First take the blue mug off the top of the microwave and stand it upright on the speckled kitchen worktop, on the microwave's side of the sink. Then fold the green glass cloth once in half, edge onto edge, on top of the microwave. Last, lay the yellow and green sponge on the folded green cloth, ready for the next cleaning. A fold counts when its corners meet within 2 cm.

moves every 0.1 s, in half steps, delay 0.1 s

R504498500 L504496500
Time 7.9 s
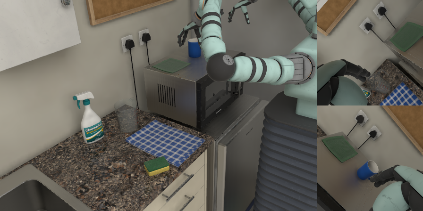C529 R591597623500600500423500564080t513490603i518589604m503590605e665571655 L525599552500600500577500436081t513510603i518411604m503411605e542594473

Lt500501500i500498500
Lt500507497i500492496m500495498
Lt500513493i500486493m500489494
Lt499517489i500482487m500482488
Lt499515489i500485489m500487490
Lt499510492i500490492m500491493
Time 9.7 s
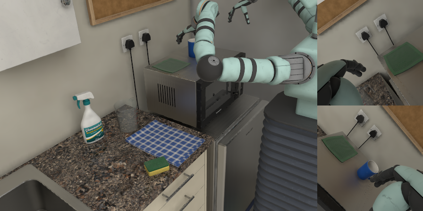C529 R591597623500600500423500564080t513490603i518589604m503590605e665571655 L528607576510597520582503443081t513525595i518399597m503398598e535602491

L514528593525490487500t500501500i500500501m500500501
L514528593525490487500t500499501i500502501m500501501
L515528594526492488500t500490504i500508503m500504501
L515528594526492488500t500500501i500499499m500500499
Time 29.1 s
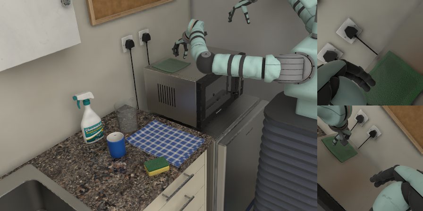C529 R591597623500600500423500564080t513490603i518589604m503590605e665571655 L517638628493599507571510430036t513485604i518436605m503436605e540614535

hold
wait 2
L502498499
L502500499
hold
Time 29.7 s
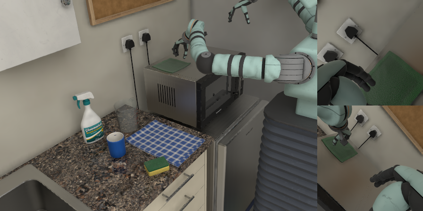C529 R591597623500600500423500564080t513490603i518589604m503590605e665571655 L517638628493599507571511430036t513485604i518436605m503436605e540614535

hold
L502496499
L502498499
L503514496
L504532495
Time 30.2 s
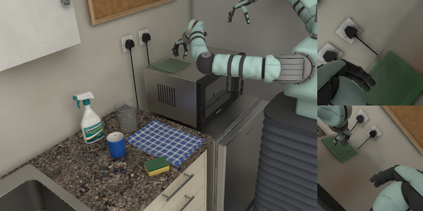C529 R591597623500600500423500564080t513490603i518589604m503590605e665571655 L517639628493599507571511430036t513485604i518436605m503436605e540614535

L504540495
L504542495500502500500
L503540496
L503532496
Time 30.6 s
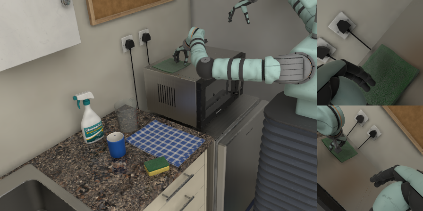C529 R591597623500600500423500564080t513490603i518589604m503590605e665571655 L518648627493599507570510430036t513485604i518436605m503436605e540619534

L503516496
hold
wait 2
L501500497
L501502497
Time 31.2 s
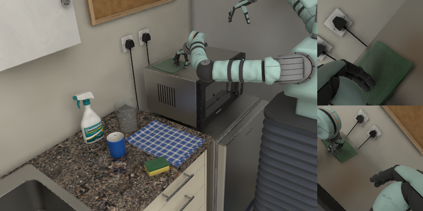C529 R591597623500600500423500564080t513490603i518589604m503590605e665571655 L518652627493599507570510430036t513485604i518436605m503436605e540622533

hold
L502500499
L502500499
L502500499
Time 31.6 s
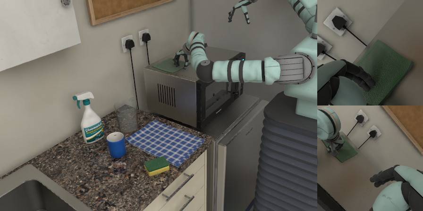C529 R591597623500600500423500564080t513490603i518589604m503590605e665571655 L518653627493599507570510430036t513485604i518436605m503436605e540622533

L504500498
L504500498t500497500i500503500m500502500
Lt500495500i500505500m500504500
Lm500504500
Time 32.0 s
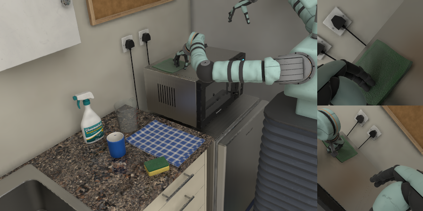C529 R591597623500600500423500564080t513490603i518589604m503590605e665571655 L518653627493599507570510430035t513484604i518437605m503437605e540622533

Lt500496500i500505500m500504500
Lt500496500i500505500m500504500
Li500505500m500504500
Lt500496500i500505500m500504500
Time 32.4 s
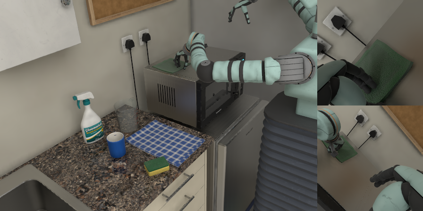C529 R591597623500600500423500564080t513490603i518589604m503590605e665571655 L518653627493599507570510430025t513480604i518443605m503442605e540623533

L501500497t500496500i500505500m500504500
L501502497t500496500i500505500m500504500
Lt500496500i500506500m500504500
L500504500t500496500i500506500m500504500
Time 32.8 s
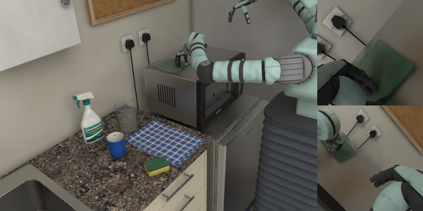C529 R591597623500600500423500564080t513490603i518589604m503590605e665571655 L518653627493599507570510430017t513477604i518448606m503446605e540623533

Lt500495500i500506500m500505500
Lt500494500i500507499m500505500
Lt500494500i500508499m500505500
Li500504499m500505500
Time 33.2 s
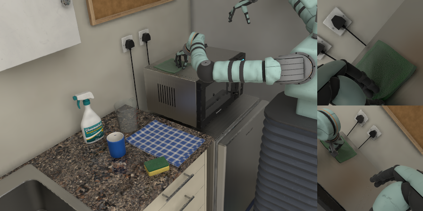C529 R591597623500600500423500564080t513490603i518589604m503590605e665571655 L518653627493599508570511430012t513476605i518452607m503451605e540623534

Lt500499499i500501499m500505500
L501502497m500505500
Lm500505500
L501502497i500498500m500505500
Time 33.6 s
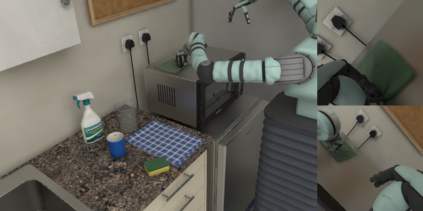C529 R591597623500600500423500564080t513490603i518589604m503590605e665571655 L518653627493599507570511430003t513473605i518458605m503456605e540623534

L501504497t501494499i500504499m500501499
Lt502481494i499512495m501504497
L503502496t503470487i498519490m501508495
Lt504468484i498521488m501510494
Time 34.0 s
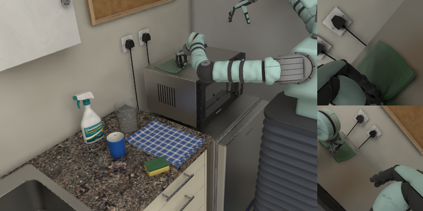C529 R591597623500600500423500564080t513490603i518589604m503590605e665571655 L518653627492599507570511430001t513473604i517460605m503458605e540623534

Li499521488
hold
Lt504470485m501510495
hold
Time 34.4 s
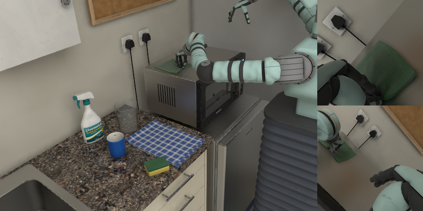C529 R591597623500600500423500564080t513490603i518589604m503590605e665571655 L518653627492599507570511430000t513470604i518461605m504459604e540623533

Lt504469485
Li496521487
Lm502510494
Lt504469484i496522487m502510495
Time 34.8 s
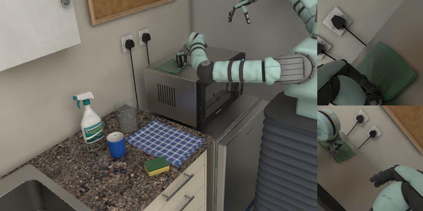C529 R591597623500600500423500564080t513490603i518589604m503590605e665571655 L518653627492599507570511430000t513469604i518460605m503461604e540623533

hold
hold
L500490500501500502500
L497472504
L491454509504500503500m501508495
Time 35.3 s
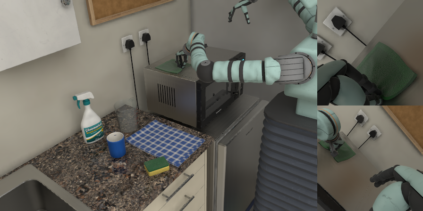C529 R591597623500600500423500564080t513490603i518589604m503590605e665571655 L518653628492599508570511430000t513468604i518459605m503464604e540622534

L485444515507500505500
L482450517509500509500
L484462516507500510500
L490476510506500506500
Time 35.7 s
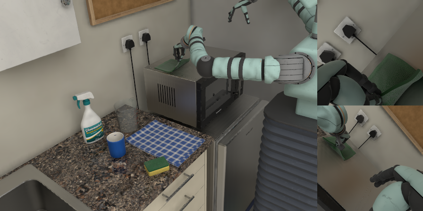C529 R591597623500600500423500564080t513490603i518589604m503590605e665571655 L514643631489599512570517430000t513468604i518459605m504466602e540618536

L495488503
L499494498501500502500
hold
hold
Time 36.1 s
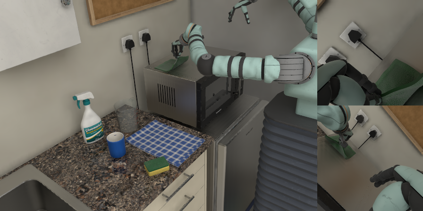C529 R591597623500600500423500564080t513490603i518589604m503590605e665571655 L512640633486598514569520431000t513468604i518459605m504466602e541617537

L494494506505500504500
L483490519509500509500
L471494527511500512500
L465504535515500515500
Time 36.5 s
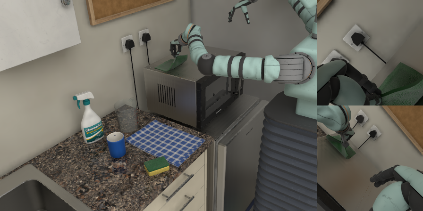C529 R591597623500600500423500564080t513490603i518589604m503590605e665571655 L509639636482597518568526432000t513468604i518459605m504466602e541617538

L465520535515500515500
L470538528514500513500
L478546519509500509500
L489544508506500506500
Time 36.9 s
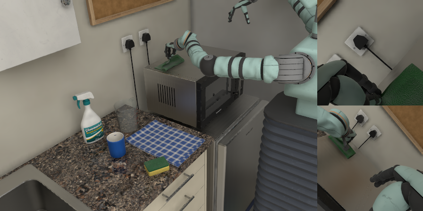C529 R591597623500600500423500564080t513490603i518589604m503590605e665571655 L501645643473592527565539435000t513468604i518459605m504466603e544620543

L497528504
L500510500
hold
hold
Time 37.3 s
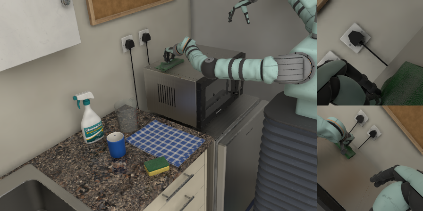C529 R591597623500600500423500564080t513490603i518589604m503590605e665571655 L500651645471591529565541435000t513468604i518459605m504466603e546624545

hold
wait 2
L495496503500496500500
L488496507500494500500
L489496508500494500500
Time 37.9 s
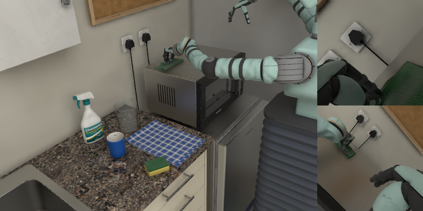C529 R591597623500600500423500564080t513490603i518589604m503590605e665571655 L498651645471591528566541437000t513468604i518459605m504466603e547624546

L490496507500494500500
L495498503501496502500
hold
hold
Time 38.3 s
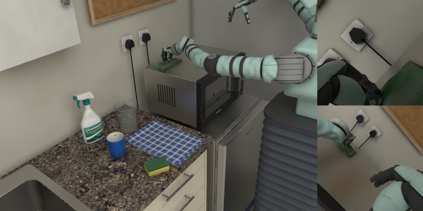C529 R591597623500600500423500564080t513490603i518589604m503590605e665571655 L496651647469591527568541439000t513468604i518459605m504466603e550622550

hold
hold
L501484497504500503500
L499472498506500506500
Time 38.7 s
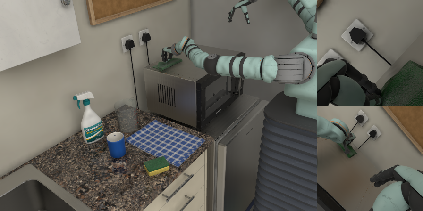C529 R591597623500600500423500564080t513490603i518589604m503590605e665571655 L496650647469591528568541439000t513468604i518459605m504466603e550622550

L494474501507500508500
L489482504509500509500
L487494505509500509500
L490506503507500508500
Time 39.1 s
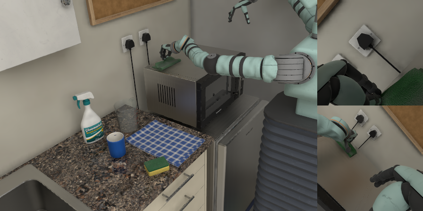C529 R591597623500600500423500564080t513490603i518589604m503590605e665571655 L494646648464587533565549442000t513468604i518459605m504466603e549622549

L496514500
L499518498
L501510497
hold
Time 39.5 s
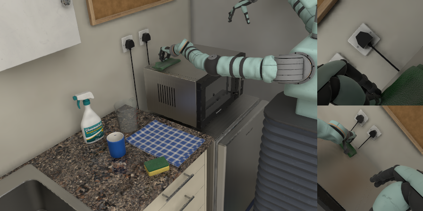C529 R591597623500600500423500564080t513490603i518589604m503590605e665571655 L492650649462586534564551443000t513468604i518459605m504466603e550623551

hold
hold
L503498496
hold
L503498496
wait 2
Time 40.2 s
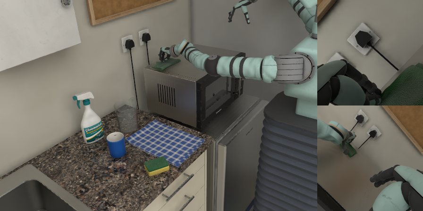C529 R591597623500600500423500564080t513490603i518589604m503590605e665571655 L492650649462586534564551443000t513468604i518459605m504466603e551624551

hold
Li496522487
Lt502478490i497515492m500499499
Lt500494498i499499499m499489502
Lt499506501i500487501m499482503
Lt500509501i499485501m500485502
Lt500511501i499488499m500488501
Lt500506500i499496499m500495500
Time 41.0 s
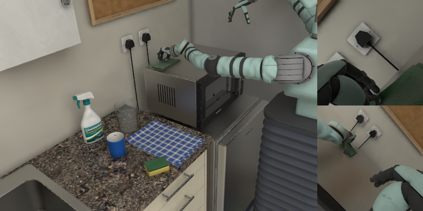C529 R591597623500600500423500564080t513490603i518589604m503590605e665571655 L492650649462586534564551443007t512470604i518450606m503451605e550624551

Lt500502500
L504494495i500502500
L503476494
L502454492t500499500e493476492
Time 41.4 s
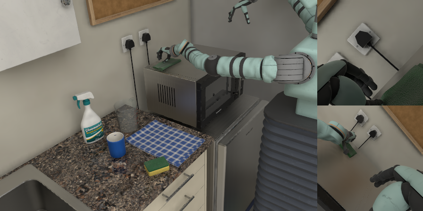C529 R591597623500600500423500564080t513490603i518589604m503590605e665571655 L492650649462586534564551443017t513476604i517446605m503447605e550624550

L504440486t500499500e487468484
L505434477502498499500t500503500i500496500m500496500
L503446460503490496500t500509500i500491500m500491500
L499462444502480495500t500514500i500486500m500486500
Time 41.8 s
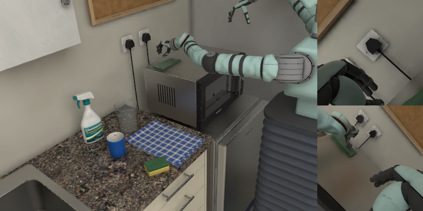C529 R591597623500600500423500564080t513490603i518589604m503590605e665570655 L493639646462586534564552443017t513475604i517446605m503446605e547618547

L498478426502472492500t500518500i500483500m500483500
L497490411503468489500t500519500i500482500m500481500
L495494403502466487500t500519500i500481500m500481500
L494496401502464487500t500519498i500482498m500481499
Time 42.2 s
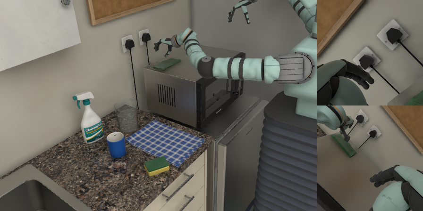C529 R591597623500600500423500564080t513490603i518589604m503590605e665571655 L492633631461587529577549458052t512493605i517428605m503428605e540620535

L495496403500464488500t501517495i500482495m500482496e484510454
L495496403501464490500t500517492i500483491m500482492e486508453
L495496403501466490500t501517490i500484490m500486492e489510454
L496496404502466487500t499512493m500489493
